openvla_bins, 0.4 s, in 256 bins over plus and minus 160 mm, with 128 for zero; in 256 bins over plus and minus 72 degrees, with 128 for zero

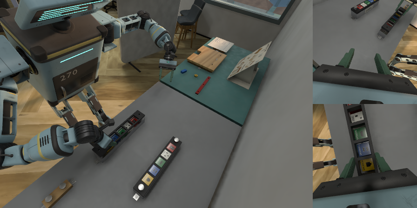R -234 180 783, 16 36 92, 80 50 -34, 57. L 59 -162 1022, -15 99 -4, -99 -15 2, 60. Base. Camera 805, 10 -67 -74

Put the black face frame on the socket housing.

129 131 132 128 128 128 110 128 128 128 128 128 128 140 128 128 128
